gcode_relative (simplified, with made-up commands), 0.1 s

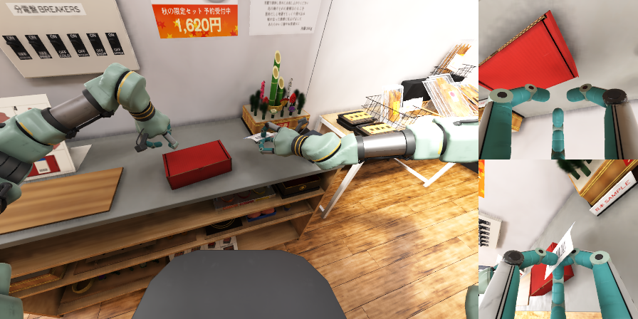R 609 -84 152, 75 57 -34, -27 -21 -94, 0, tips 0 -9 132, 6 3 132, -6 3 132. L 587 254 145, 36 -2 -93, -40 90 -17, 30, tips 0 23 133, 20 -11 133, -20 -12 133. Base. Head 0 42. Camera 109 0 498, 74 0 -67, 0 -100 0

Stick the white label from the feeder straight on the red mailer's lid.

T1 G91 G1 X-2.9 Y24.3 Z-0.3 A0.0 B-0.1 C-0.3 S0.0
T2 G91 G1 X12.5 Y-13.8 Z-4.9 A0.0 B0.0 C0.0 S29.7
